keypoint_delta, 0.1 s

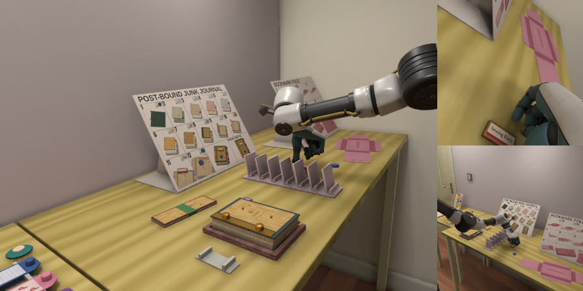R 248 294 879, 0 100 0, 74 0 68, 19, tips 17 23 107, 17 71 107, 7 44 74, -10 40 66, -21 39 60. Base. Camera 1092, -1 25 97, 100 5 0

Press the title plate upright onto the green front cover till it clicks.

R499513499497500497503500504t500500500i500500500m500500500r500500500l500500500
